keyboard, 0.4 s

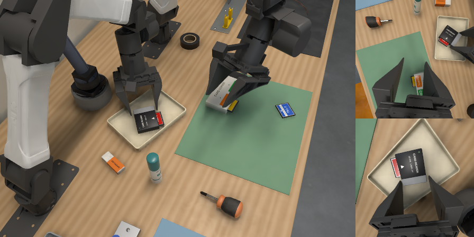R -109 598 490, 7 96 -28, -97 0 -25, 65. L 72 504 442, -36 85 -38, -62 8 78, 51. Camera 1417, -3 80 60, 100 3 0

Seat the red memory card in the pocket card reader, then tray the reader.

R> a3 r11 s1 k1
